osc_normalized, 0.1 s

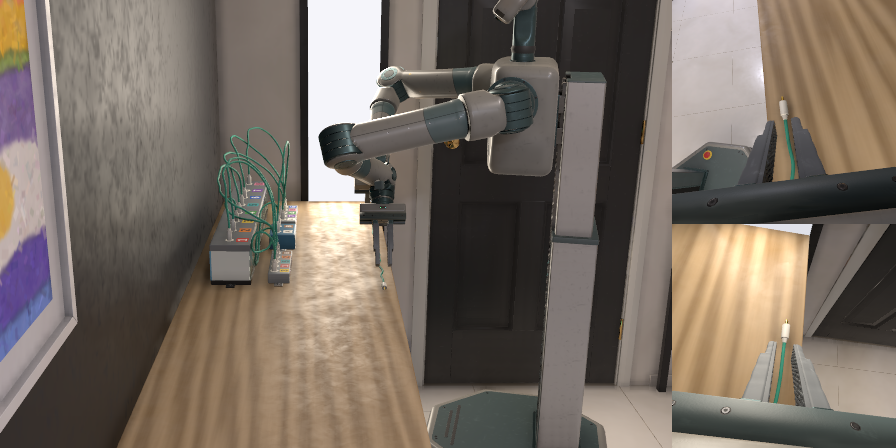R 516 -279 60, 15 -60 -79, -97 -24 0, 22. L 388 217 59, -15 61 -78, 97 24 -1, 22. Base. Camera 13 2380 827, 22 -93 -29, -97 -23 1

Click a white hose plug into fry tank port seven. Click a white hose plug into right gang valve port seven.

[-0.004, -0.001, 0.002, 0.000, 0.000, 0.000, 0.66, 0.000, 0.000, 0.000, 0.000, 0.000, 0.000, 0.66, 0.000, 0.000, 0.000]
